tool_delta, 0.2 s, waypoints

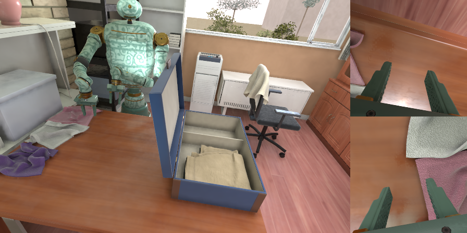R -476 624 980, 0 100 0, -100 0 -5, 51. L -369 624 1153, -3 92 -40, 100 0 -8, 51. Base. Camera 709, 5 52 85, 100 -9 0

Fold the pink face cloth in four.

R501516506500500500497 L496451504501499500497 B500500500
